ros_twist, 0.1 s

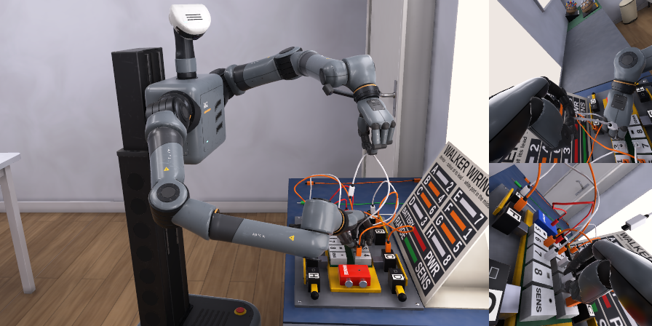R 588 -267 57, 35 26 -90, 26 90 36, 1, tips 15 42 121, 25 64 125, 6 56 123, -14 58 121. L 618 -233 291, 0 0 -100, -53 85 0, 0, tips 18 -39 108, 24 -50 109, 6 -45 63, -14 -43 56. Base. Camera 609 -1359 623, -26 92 -30, 97 26 -5

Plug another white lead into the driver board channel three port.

right_twist: {linear: {x: 0.000, y: 0.000, z: 0.000}, angular: {x: 0.00, y: 0.00, z: 0.00}}
right_gripper: {position: 0.033}
right_thumb: {thumb_x: 0.006, thumb_y: -0.039, thumb_z: 0.004}
right_index: {index_x: 0.001, index_y: 0.012, index_z: -0.005}
right_middle: {middle_x: 0.000, middle_y: 0.028, middle_z: -0.001}
right_ring: {ring_x: 0.005, ring_y: -0.012, ring_z: -0.010}
left_twist: {linear: {x: 0.000, y: 0.000, z: 0.000}, angular: {x: 0.00, y: 0.00, z: 0.00}}
left_gripper: {position: 0.000}
left_thumb: {thumb_x: 0.000, thumb_y: 0.000, thumb_z: 0.000}
left_index: {index_x: 0.000, index_y: 0.000, index_z: 0.000}
left_middle: {middle_x: 0.000, middle_y: 0.000, middle_z: 0.000}
left_ring: {ring_x: 0.000, ring_y: 0.000, ring_z: 0.000}
cmd_vel: {linear: {x: 0.000, y: 0.000}, angular: {z: 0.00}}
